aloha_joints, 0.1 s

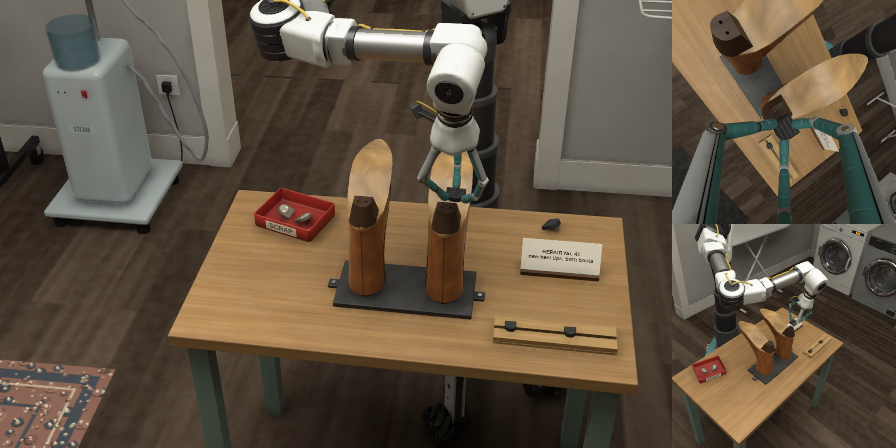R joints 62 63 -64 110 95 -98 -40, 465 -316 279, -23 16 -96, 10 98 14, 26, tips 0 -18 197, 16 11 199, -18 11 199. Torso joints 467. Base. Camera 1677 -1037 1244, -75 30 -59, 40 92 -4
[1.085, 1.101, -1.111, 1.914, 1.654, -1.713, -0.704, 0.15, 0.000, -0.018, 0.197, 0.016, 0.011, 0.199, -0.018, 0.011, 0.199, 0.467, 0.000, 0.000, 0.000]

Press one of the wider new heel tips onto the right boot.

[1.064, 1.131, -1.111, 1.919, 1.665, -1.703, -0.743, 0.19, 0.000, 0.011, 0.186, -0.025, -0.012, 0.176, 0.023, -0.018, 0.176, 0.467, 0.000, 0.000, 0.000]
